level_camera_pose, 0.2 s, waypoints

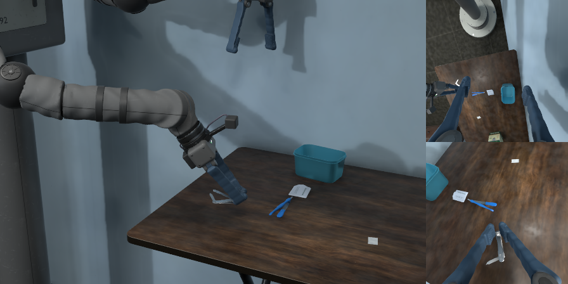R 55 622 1324, 58 82 1, -1 2 -100, 10. L 98 355 1641, -7 100 -6, 75 9 66, 124. Camera 678, 0 35 94, 100 0 0
R514655581558582501499502400010 L524589660493600494575509566124

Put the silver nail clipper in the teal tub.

R513648582553585505472523407000 L524590653488599489589516544118
